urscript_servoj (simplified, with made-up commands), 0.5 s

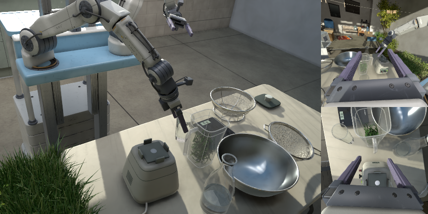R joints -28 51 77 31 39 110, 771 166 277, 10 42 -90, 97 -24 -1, 80. L joints 99 21 133 57 101 36, 451 389 495, 90 -43 -7, -40 -88 25, 80. Torso joints 804. Camera 1365 -420 890, -64 52 -56, 57 82 11
right: servoj([-0.4879, 0.8823, 1.3418, 0.5407, 0.6881, 1.9181])
right: rq_move(0)
left: servoj([1.7247, 0.3688, 2.3147, 0.9945, 1.7573, 0.6333])
left: rq_move(0)
set_torso([0.804])

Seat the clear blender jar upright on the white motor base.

right: servoj([-0.5312, 1.0064, 1.1402, 0.3541, 0.7998, 2.0933])
left: servoj([1.7244, 0.3699, 2.3138, 0.9941, 1.7580, 0.6331])
